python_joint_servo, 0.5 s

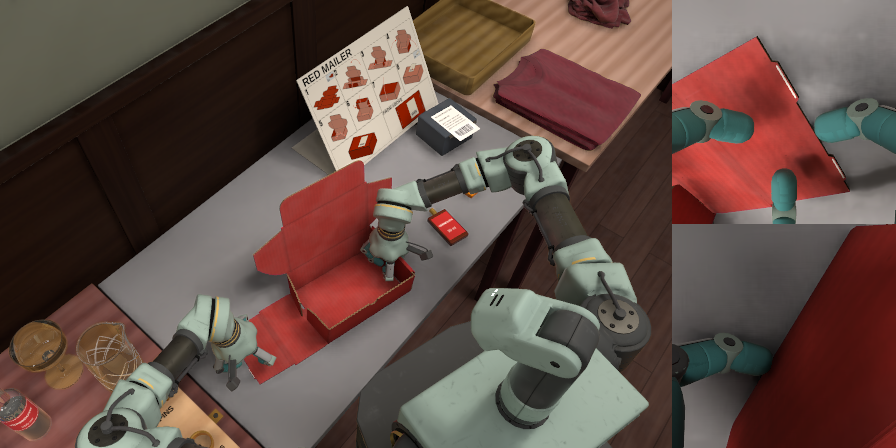R joints 87 31 -112 96 -117 78 134, 499 -159 0, 0 1 -100, 0 100 1, 12, tips 0 -17 132, 8 6 130, -13 8 130. L joints 82 50 -103 105 -113 73 127, 467 218 14, 1 -23 -97, -4 97 -23, 44, tips 0 30 133, 26 -15 132, -26 -15 133. Torso joints 332. Base. Camera -65 337 1185, 50 -32 -81, -54 -84 0
right.servo_j([1.526, 0.549, -1.960, 1.681, -2.046, 1.361, 2.340])
right.gripper.move(0.012)
right.move_thumb(0.000, -0.017, 0.132)
right.move_index(0.008, 0.006, 0.130)
right.move_middle(-0.013, 0.008, 0.130)
left.servo_j([1.427, 0.870, -1.795, 1.833, -1.980, 1.272, 2.212])
left.gripper.move(0.044)
left.move_thumb(0.000, 0.030, 0.133)
left.move_index(0.026, -0.015, 0.132)
left.move_middle(-0.026, -0.015, 0.133)
torso.move(0.332)
base.move(0.000, 0.000, 0.000)

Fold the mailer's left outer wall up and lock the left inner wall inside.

right.servo_j([1.517, 0.548, -1.965, 1.673, -2.049, 1.356, 2.339])
right.gripper.move(0.014)
right.move_thumb(0.000, -0.016, 0.132)
right.move_index(0.009, 0.006, 0.132)
right.move_middle(-0.015, 0.008, 0.133)
left.servo_j([1.413, 0.844, -1.790, 1.825, -1.995, 1.265, 2.238])
left.move_thumb(0.000, 0.030, 0.132)
